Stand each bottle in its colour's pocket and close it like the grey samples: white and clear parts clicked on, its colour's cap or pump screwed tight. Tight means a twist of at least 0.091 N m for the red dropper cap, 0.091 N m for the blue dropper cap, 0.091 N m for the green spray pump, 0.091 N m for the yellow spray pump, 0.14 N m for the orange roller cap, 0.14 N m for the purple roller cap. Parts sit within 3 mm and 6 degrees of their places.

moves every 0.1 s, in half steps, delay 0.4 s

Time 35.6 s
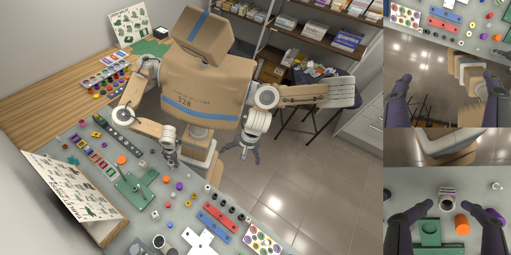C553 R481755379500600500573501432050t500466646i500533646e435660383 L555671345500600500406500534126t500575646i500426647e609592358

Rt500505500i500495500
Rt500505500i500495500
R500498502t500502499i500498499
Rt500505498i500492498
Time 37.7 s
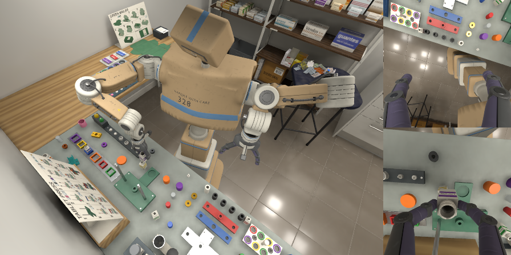C553 R441732380501600500579500439031t500476646i500524646e400636403 L555671345500600500406500533126t500575646i500426647e609592358

hold
hold
R503498503
hold
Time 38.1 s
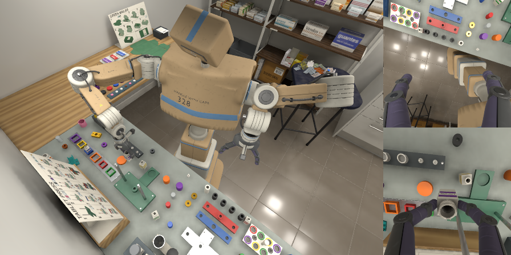C553 R422732380501600500581499441031t500476646i500524646e391636415 L555671345500600500406500533126t500575646i500426647e609592358

hold
R503496503
hold
R504498501
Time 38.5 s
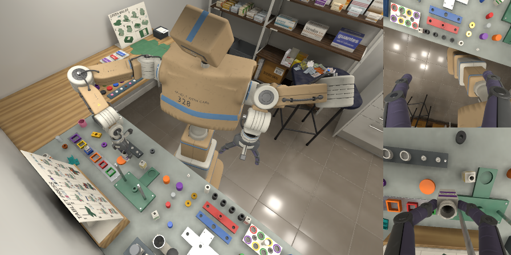C553 R420732380500600500581500441031t500476646i500524646e390636416 L555671345500600500406500534126t500575646i500426647e609592358

hold
hold
R502496502
B500496497
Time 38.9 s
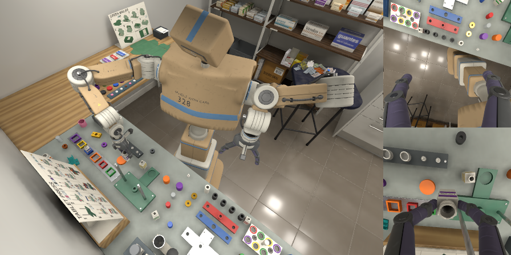C553 R420732380500600500581500441031t500476646i500524646e391636416 L555671345500600500406500534126t500575646i500426647e609592358

B501485489
B502469478
B503454467
B503445461
B503443460
